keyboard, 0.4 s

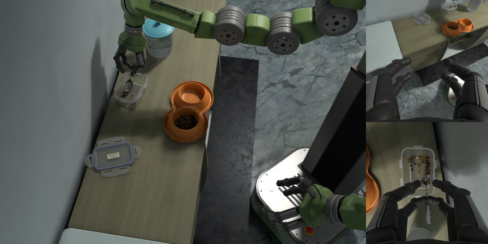R -195 1036 942, -17 95 -25, -94 -8 34, 22, tips 18 -19 146, 18 19 147, -18 6 143, -18 -7 142. L 230 901 380, -60 69 40, 56 1 83, 64, tips 18 40 147, 18 -40 147, -18 -40 146, -18 40 146. Camera 1128, 0 82 57, 100 0 0

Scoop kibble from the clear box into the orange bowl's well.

R> a10 f3 s25 k3 x1
